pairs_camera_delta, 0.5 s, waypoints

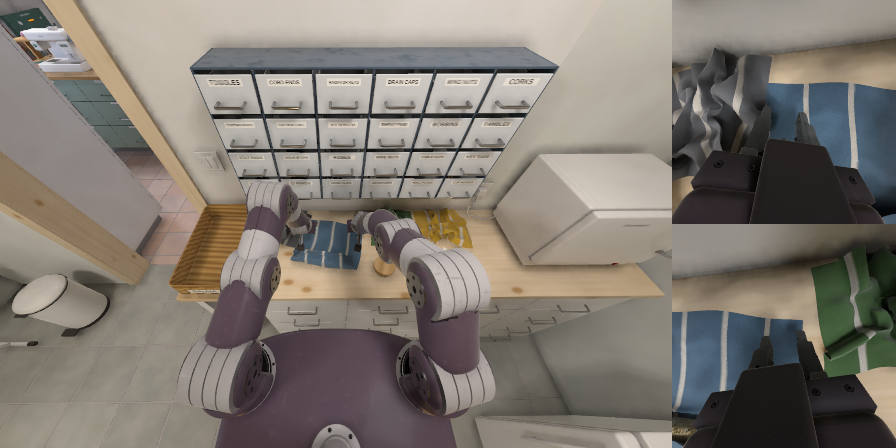R 93 16 981, 1 9 100, 100 -8 -1, 36. L -124 6 992, 1 2 100, 96 29 -2, 36. Base. Head 0 52. Camera 826, 0 -62 -78

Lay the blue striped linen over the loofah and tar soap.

R: position x=+6 y=-13 z=+35 rotation rx=+1.8 ry=+5.7 rz=+11.2 | L: position x=+12 y=-20 z=+39 rotation rx=+0.2 ry=+1.9 rz=-11.2 | base forward=+0 left=+0 turn_left=+0.0 | head pan=+0.1 tilt=+0.0
